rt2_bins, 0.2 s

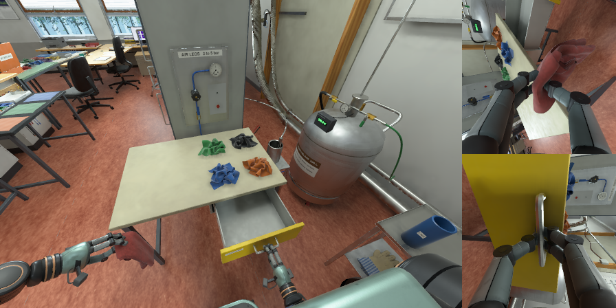R 330 -246 708, 98 3 -17, 17 1 99, 0, tips 0 -3 143, 12 2 145, -12 2 145. L 429 303 901, 40 -69 -60, -30 52 -80, 2, tips 0 12 146, 12 -7 149, -12 -7 148. Base. Head -15 42. Camera 134 -19 1508, 72 -19 -67, -26 -97 0

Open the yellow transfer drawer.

0 127 128 128 128 128 128 255 128 128 128 128 128 128 128 128 128 128 128 128 128 128 128 255 128 128 128 128 128 128 128 128 128 128 128 128 128 128
